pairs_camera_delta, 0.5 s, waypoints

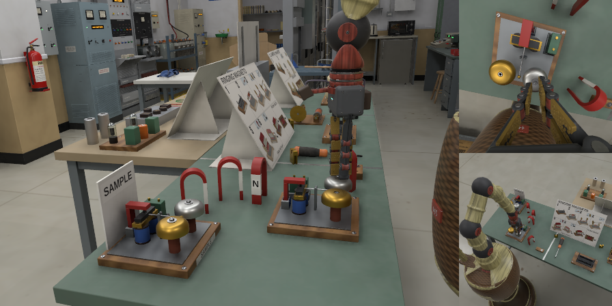R 239 33 846, 5 95 30, 2 -30 95, 14. Base. Camera 400, -5 -95 -31

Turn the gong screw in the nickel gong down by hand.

position x=+0 y=-5 z=-1 rotation rx=-0.4 ry=-9.5 rz=-3.2 grip=-1 | base forward=+0 left=+0 turn_left=+0.0
